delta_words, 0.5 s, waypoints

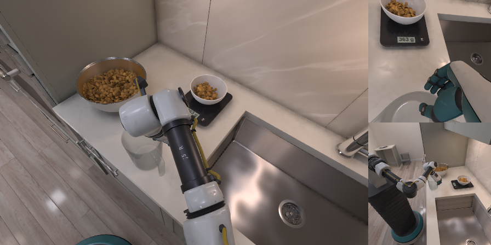R -49 528 324, -33 93 16, 91 27 31, 26, tips 15 26 125, 21 67 125, 4 67 125, -12 68 122, -28 70 109. Camera 1550, 3 81 58, 100 -4 0

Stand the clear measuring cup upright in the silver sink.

R up 1 near 1 close 8t500505500i500496500m500495500r500495500l500495500
